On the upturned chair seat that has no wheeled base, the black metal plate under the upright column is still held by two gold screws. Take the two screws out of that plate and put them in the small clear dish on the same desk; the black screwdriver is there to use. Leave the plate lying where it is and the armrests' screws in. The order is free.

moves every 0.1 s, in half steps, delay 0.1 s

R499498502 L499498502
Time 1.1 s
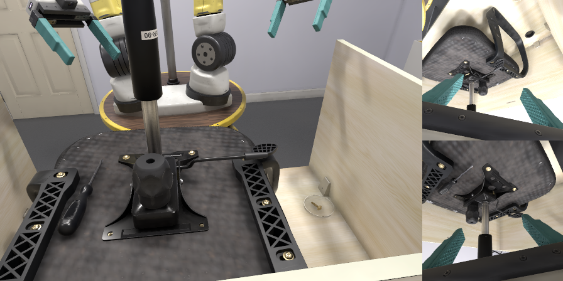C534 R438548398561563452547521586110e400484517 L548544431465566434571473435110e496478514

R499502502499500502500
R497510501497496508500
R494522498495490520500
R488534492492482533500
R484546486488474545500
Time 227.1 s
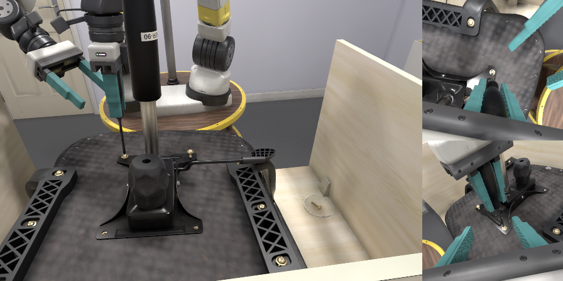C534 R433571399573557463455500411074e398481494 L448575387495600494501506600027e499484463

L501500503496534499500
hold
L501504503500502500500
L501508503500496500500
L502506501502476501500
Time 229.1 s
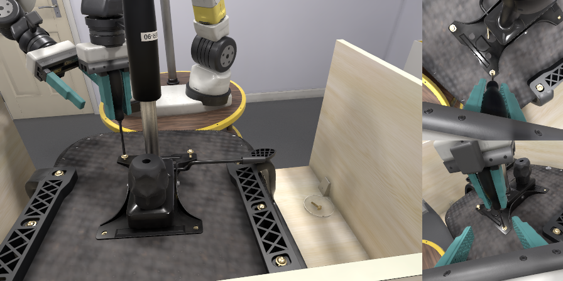C534 R433571399573557463455500411074e398481494 L448576387495600494434492425027e490483467

L503502503504412506500
L503502503502436505500
L501502503501464503500
hold
L501502503
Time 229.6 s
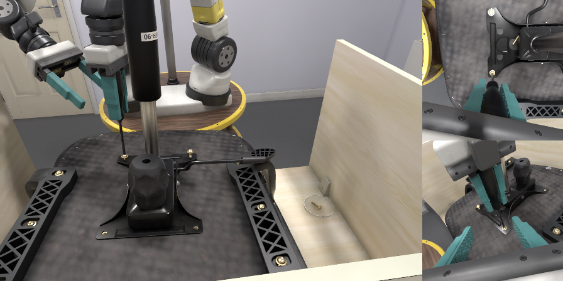C534 R433571399573557463455500411074e398481494 L448576387495600494487493401027e487483468

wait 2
L501496503
L501492503500504500500
L503490503498522499500
L503492503497546497500
L501496503495574496500
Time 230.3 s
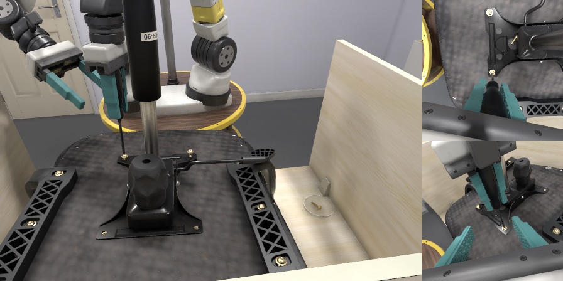C534 R433572399573557463455500411074e398481494 L448575387495600493480492402027e488483468

L502498501496596494500
L504498501494604494500
L501498503494606494500
L501498503494606494500
L501498503494606492500
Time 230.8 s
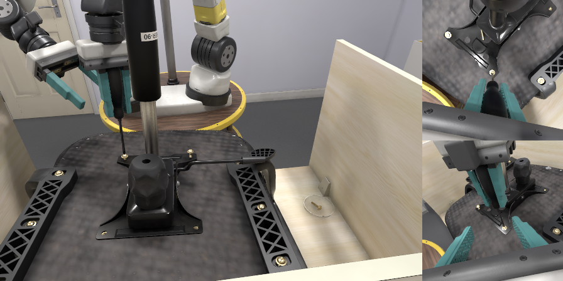C534 R433572399573557463455500411074e398481494 L448575387495600493413492452027e491483467

L501498503494606492500
L501498503494606494500
L501498503494608494500
L501498504494608492500
L501498504494606492500
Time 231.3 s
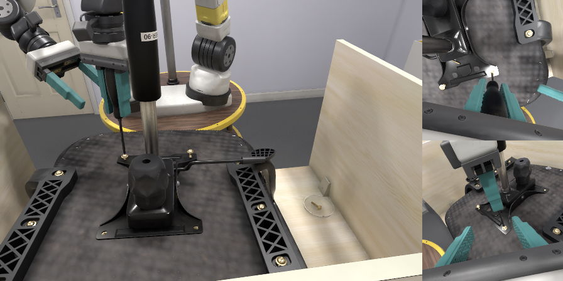C534 R433571399573557463455500411074e398481494 L448575387494600493412499548027e495483465

L501498503494606494500
L501498504496608494500
L501498504494604494500
L501498504496584494500
L501498503498562495500
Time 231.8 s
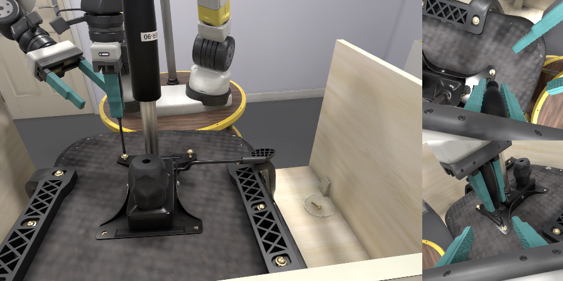C534 R433572399573557463455500411074e398481494 L448575387494600493493506600027e499484463

L501500503497534497500
L501502503
L501504503
L502508501501496503500
L501506503501478503500
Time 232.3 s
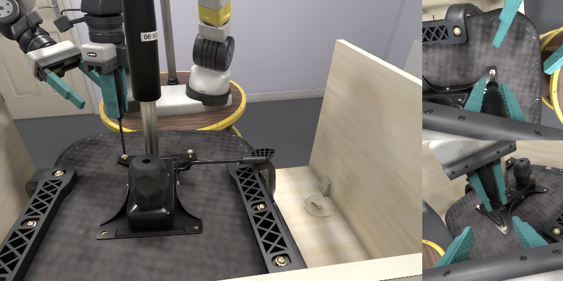C534 R433571399573557463455500411074e398481494 L448576387495600493522508597027e500484462

L502502501501452503500e486498504
L502502501503424503500
L502502501504404506500
L504502499506394506500
L504502499506390506500
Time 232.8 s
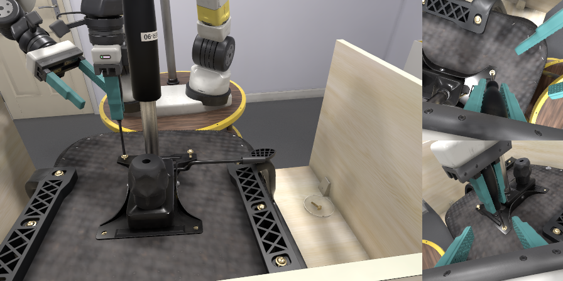C534 R433572399573557463455500411074e398481494 L447576387495600493471505595027e497484463

L504502501504390506500
L504502501504392506500
L504502501504392506500
L504502501506390506500
L504502501504390506500
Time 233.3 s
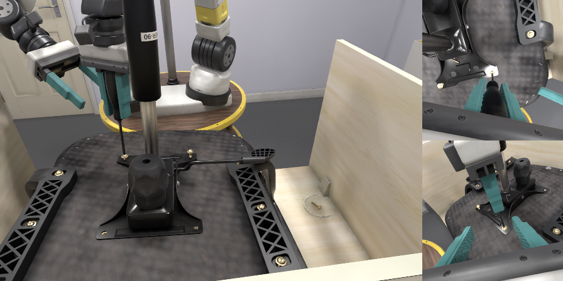C534 R433571399573557463455500411074e398481494 L448576387494600494404496526027e494484465

L503502503504390506500
L503502503504392506500
L503502503506392506500
L503502503506392506500
L501502503504396506500
